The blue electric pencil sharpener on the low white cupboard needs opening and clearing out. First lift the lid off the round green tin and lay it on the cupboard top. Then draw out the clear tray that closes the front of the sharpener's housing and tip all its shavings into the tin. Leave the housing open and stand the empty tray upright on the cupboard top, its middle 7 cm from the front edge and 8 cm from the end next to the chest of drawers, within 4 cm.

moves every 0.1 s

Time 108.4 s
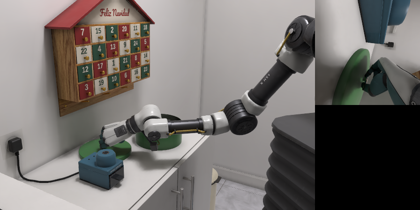C517 R453620499447561560425500434012t515525624i516560625m506544564r490543556l478541551e574585480

Rt500487500i499521499m500500506r500498507l501498506
Rt501492500i500513499m500500506r500499504l500500503
Rt501501500i500503500m500501507r500499507l501499505
Rt501506500i500497501
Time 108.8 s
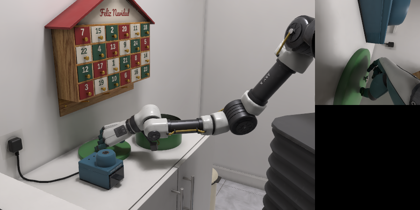C517 R453620499448561559425500434033t514514624i515581624m506543572r490541563l478540557e574585480

Rt501507500i500495501
hold
Ri500495500
hold
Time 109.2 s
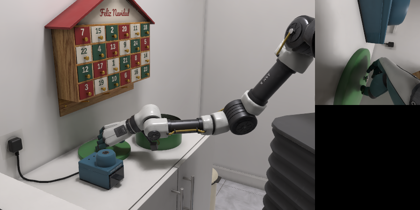C517 R453620499448561559425500434025t514519624i515576625m506544574r490540566l479539559e574585481

Rt501504500i501495500m500500499r500500499
Rt502513498i502488498m500500497r500500497l500500498
Rt503521495i503480495
R501497499t502520495i502480495m500500497r500500497l501500497
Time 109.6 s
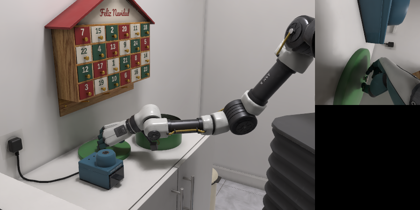C517 R453620499448561559425500434009t515530622i516565623m506544572r490540564l479539558e574585481

R501489499t501509498i501491498m500500497r500500497
R501478496t500502501i500499501m500500497r500500497l501501497
R503467485499498500500t500498501i500502501m500500497r500500497
R507462472499497499500t499496501i499504501m500500497r500500497l500500498
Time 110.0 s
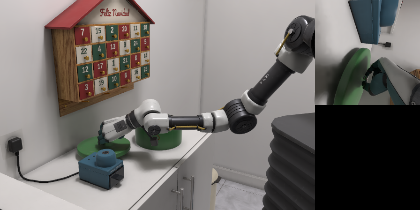C517 R453614497447562558426500433007t516531623i516563624m507544568r490540561l479540555e574584482

R510460462498496499500t499500500i500500501r500501498l500501499
R512463457498495498500t500501500m500501500r500501500
R514467455497494498500t500492501i499507501m500500504r500500504l500499503
R516469455497494498500l500499503
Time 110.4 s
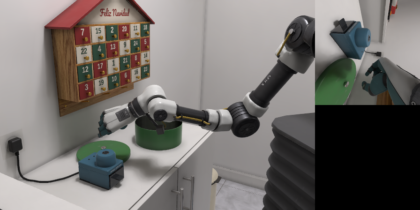C517 R457599480445565553431499428010t515529624i516566625m507544568r490541560l479540554e575586478

R520473454497494498500m500500502
R523478452497493498500m500500502r500500502l500500502
R526488452496493497500m500500502r500500502
R528499453496493496500l500500502
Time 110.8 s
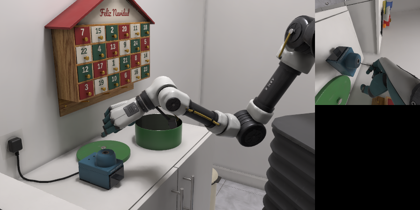C517 R465591460442568544437498422021t515522624i515572626m507543571r490540564l478539558e577590466

R529513456496493495500m500500502r500500502l500500502
R528524462497493494500m500500502
R524533469498493494500
R519537476498494494500m499500501
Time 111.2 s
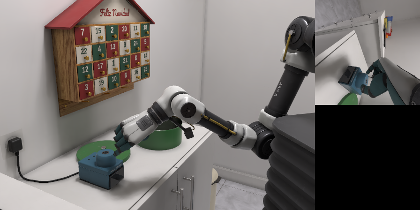C517 R476600444444574536445499416021t515521624i515572626m507543573r490540566l478539559e586594453

R514533483499496495500
R509523489499498497500m500500501
R505511494
hold
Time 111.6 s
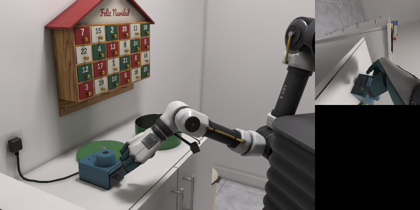C517 R480611439446578532449500414021t515521624i515572626m506543574r490540566l478539559e591596449

hold
R501499500
hold
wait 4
R501498500
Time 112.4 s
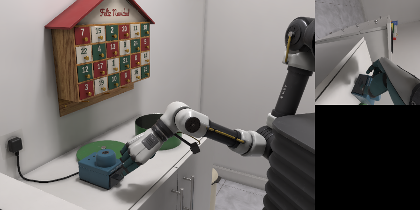C517 R480611439446578532449500414021t515521624i515572626m507543574r490540566l478539559e591596449

hold
hold
hold
R497504502
R492509504500499501500
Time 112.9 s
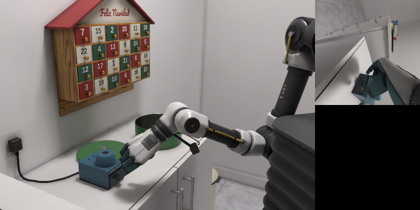C517 R479612440446578532449500414021t515521624i515572626m507543574r490540566l478539559e591596450

R488514506
R487514507501500501500
R488513506
R490511505
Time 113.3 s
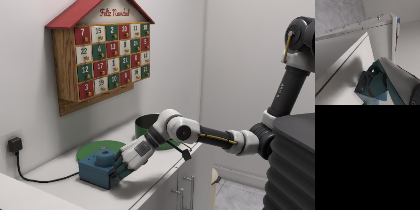C517 R474618442445577533449500414021t515521624i515572626m507543574r490540566l478539559e588595454

R494506503
hold
R501498499500500501500
hold
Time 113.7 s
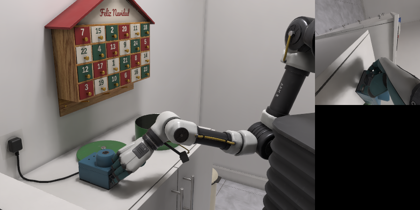C517 R473620443445577533449500414021t515521624i515572626m507543574r490540566l478539559e587595455

hold
Rt500505500i500494500
hold
Rt500505500i500494500
Rt499504500i500494500
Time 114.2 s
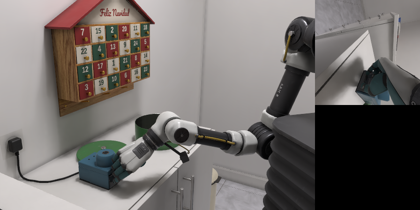C517 R473620443445577533449500414014t515526624i515567626m507543574r490540566l478539559e587595455

Rt499504500
Rt500504500
Rt500503499i501495498m500500499r500500499l501500499
Rm500500497r500500498l501500498
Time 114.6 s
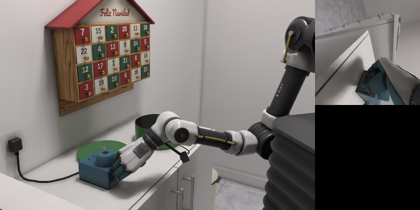C517 R473620443445577533449500414010t515528625i515564626m507543574r490540566l479539559e587595455

R503498497t500505499i501493499r500500497l500500497
R509498494t500505499i500495499m500500497
R514498491
R516498491m500500498r499501498
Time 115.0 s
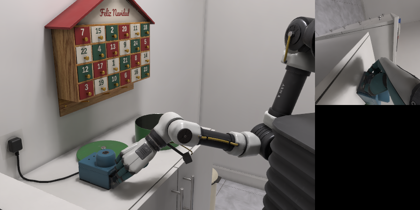C517 R476620441445577533449500414010t515528625i515563626m507543571r491540563l478539556e590595453

R512498492
hold
R502499499
hold
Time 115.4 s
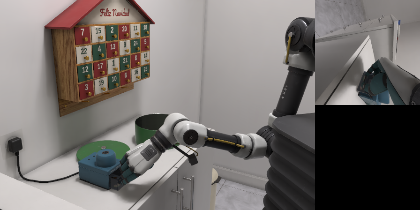C517 R479620439445577533449500414010t515528625i515563625m507543569r490541562l478539556e593596451

hold
Rt500504499i500497499
Rt500501500i500499500
Rt500499500i500501500
Rt500497500i500503500
Rt500495500i500505500
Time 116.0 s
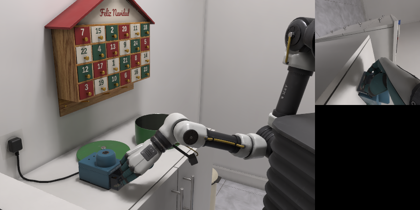C517 R479620440445577533449500414014t515526625i515565626m507543569r490541562l478539556e593596451

Rt500495500i500506500m500500502r500500502l500500502
Rt500498500
Rr500500502
R501498498t500501500m499500502r500500502l501500501
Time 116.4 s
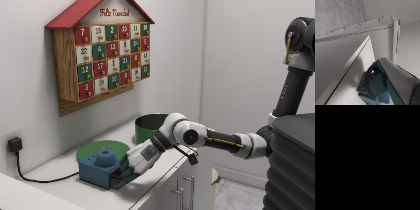C517 R479620439445577533449500414019t515523625i515570626m507543571r490541564l478539558e593596451

R505496496m499500502l501500501
R509495494m500500502
R508496496m500500502r500499501l500500501
hold
